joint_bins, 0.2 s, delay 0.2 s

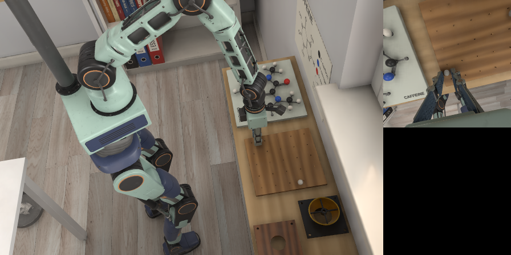R joints 22 52 -10 112 26 18 -31, 408 -216 34, 0 0 -100, -37 -93 0, 24. Torso joints 421. Base. Camera 30 -906 1260, 13 57 -81, 88 -44 -16

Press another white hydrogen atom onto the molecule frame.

128 128 128 128 128 128 128 0 128 128 128 128
